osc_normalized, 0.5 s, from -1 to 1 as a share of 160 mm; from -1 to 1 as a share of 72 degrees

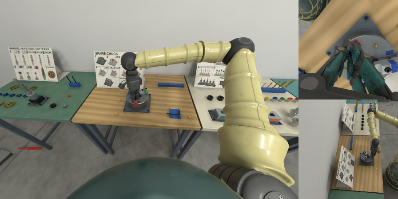R 595 -52 988, 0 0 -100, 98 19 1, 8. Base. Head -15 45. Camera 128 -21 1426, 68 -18 -71, -26 -97 0

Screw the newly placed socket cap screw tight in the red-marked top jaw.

[0.003, 0.002, 0.003, 0.000, 0.002, -0.689, 1.00, 0.000, 0.000, 0.000, 0.000, 0.000]
